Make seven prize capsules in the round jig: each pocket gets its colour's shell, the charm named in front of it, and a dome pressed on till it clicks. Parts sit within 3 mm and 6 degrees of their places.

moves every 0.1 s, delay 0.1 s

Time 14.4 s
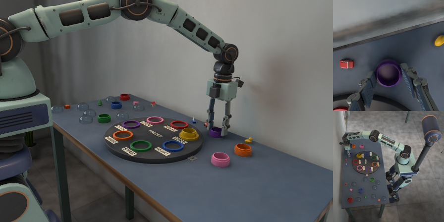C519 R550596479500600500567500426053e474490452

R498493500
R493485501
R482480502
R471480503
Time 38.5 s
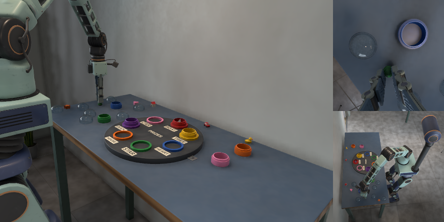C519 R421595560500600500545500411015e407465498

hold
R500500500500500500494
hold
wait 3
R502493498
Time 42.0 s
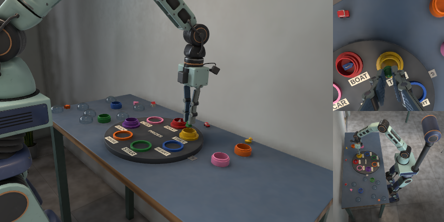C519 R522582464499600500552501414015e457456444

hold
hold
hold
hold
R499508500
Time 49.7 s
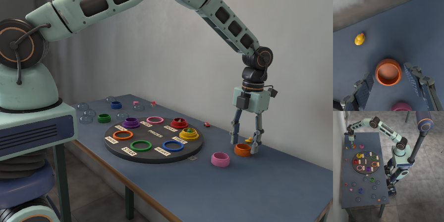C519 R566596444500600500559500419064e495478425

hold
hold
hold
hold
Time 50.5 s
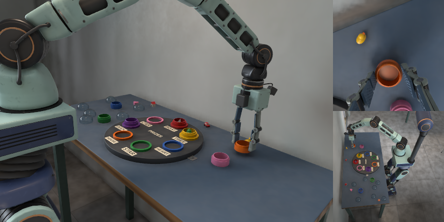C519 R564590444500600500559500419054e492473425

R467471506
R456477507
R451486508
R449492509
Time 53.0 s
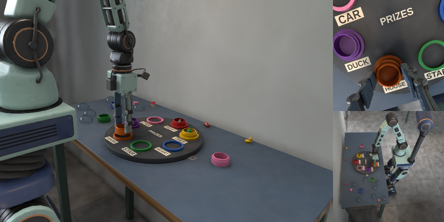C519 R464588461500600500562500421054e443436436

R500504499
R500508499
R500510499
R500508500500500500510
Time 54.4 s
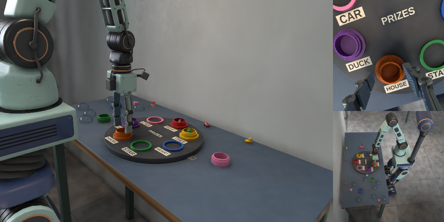C519 R462586464500600500562500421064e439435436

R478498538
R476502541
R477502541500499500500
R477501540
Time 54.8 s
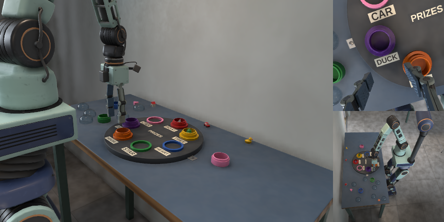C519 R453585480501600500562499421068e434437445

R476501541
R476501541
R477501540
R481503533
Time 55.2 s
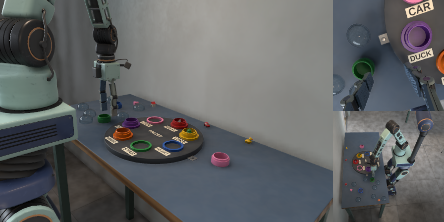C519 R443585498501600499562499422068e428441454

R487505524501499501500
R493507514
R497508506
hold
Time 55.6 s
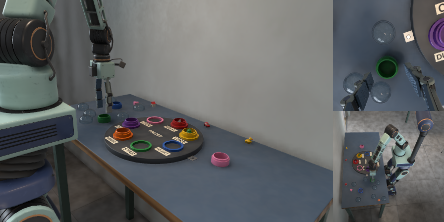C519 R438588507500600500563500422068e427445460

R499501500
R500500500
hold
R501501500
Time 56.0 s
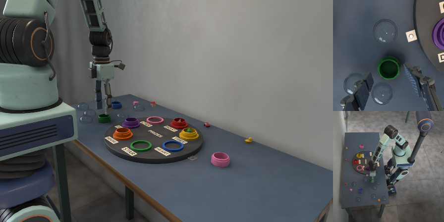C519 R437589508500600500563500422068e428445460

R500508500
R500516499500499500500
R500518499
R500513500500500500478
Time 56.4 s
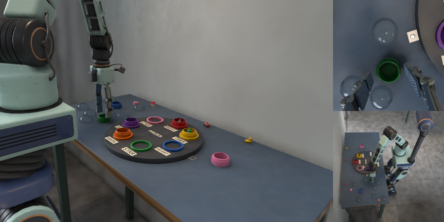C519 R437594507500600500564500423068e428448463

R500508500
hold
hold
hold
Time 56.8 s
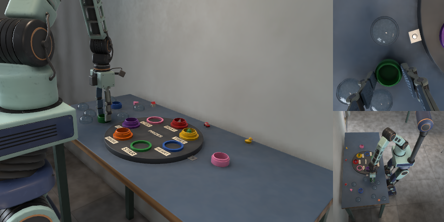C519 R437596507500600500564500423054e429449465

R501493499
R502485496
R507478488
R513474480
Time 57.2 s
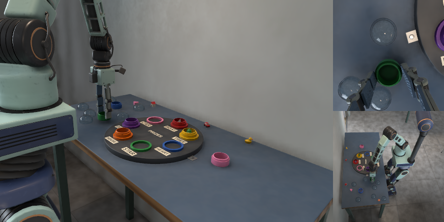C519 R439590505500600500564500423054e429445460

R521476471500499500500
R525481463
R527488459499500500500
R529492457
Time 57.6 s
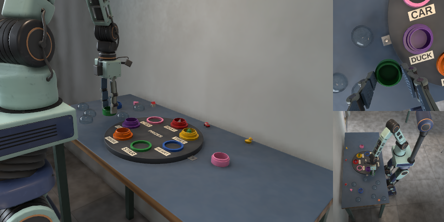C519 R449582490500600501564501423054e432437446

R528496457
R528498457
R528498457
R529498458
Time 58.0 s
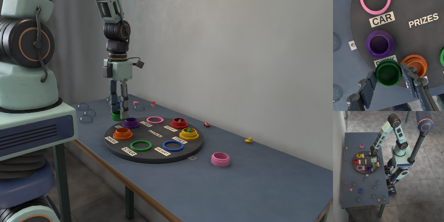C519 R461580471500600501564501423054e437433435

R529499457
R529501457
R528504458499499499500
R528507459
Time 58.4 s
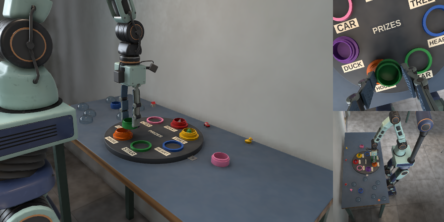C519 R473581453500600501565501424054e442432427

R522511466
R515514476
R509513488
R504510495
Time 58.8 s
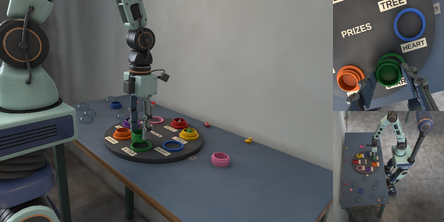C519 R481586442500600500565500424054e450435425

R501505499
R500502500
hold
hold
R500504500
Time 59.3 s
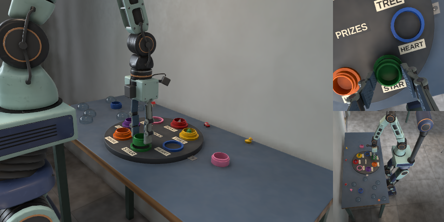C519 R481587441500600500565500424054e451436426

R500508500
R500510500
R500508500500500500510
R500505500
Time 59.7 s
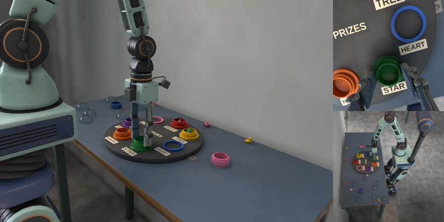C519 R481591441500600500565500424054e455438428

hold
hold
hold
hold
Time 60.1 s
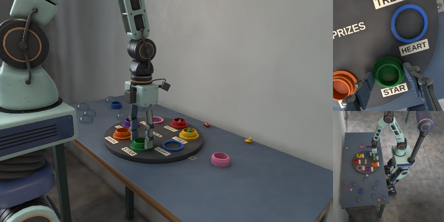C519 R481592441500600500565500424064e455438428

R500492501
R499485503
R494483514
R490485527500500500504
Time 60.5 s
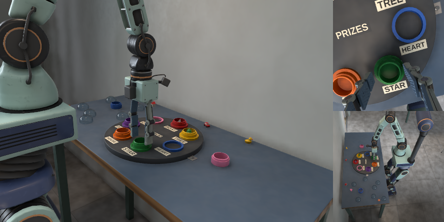C519 R480586444500600500565500424064e450435427

R487491539
R484498546
R483501549
R482501550501500501500
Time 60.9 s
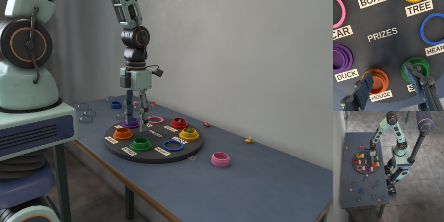C519 R474584463501600499565499424068e444436435

R482501550
R483501550
R482501550
R482501550
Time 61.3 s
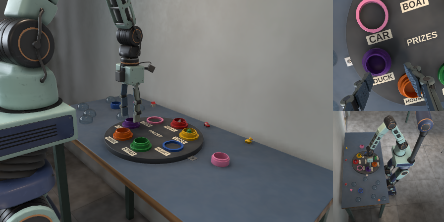C519 R466585484500600499565500424068e440439446

R483501550
R483501550
R483500549
R482500550
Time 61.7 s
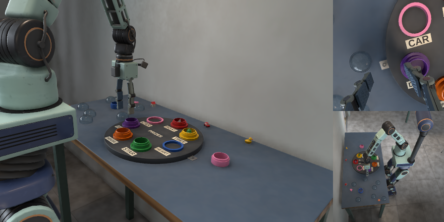C519 R459585506500600500565500424068e436445457

R483501549
R483501549
R483500549
R483500550
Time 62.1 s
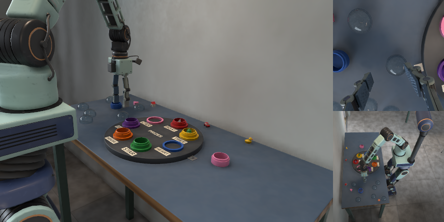C519 R451585527500600499565499424068e432453468

R483501550
R484502548
R486503540
R490504530
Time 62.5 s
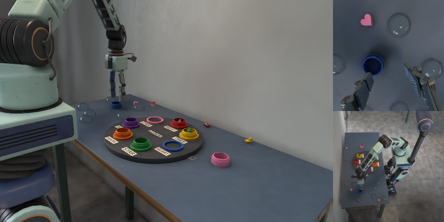C519 R444586548500600499565499424068e429464478

R494506517
R497508508
hold
hold
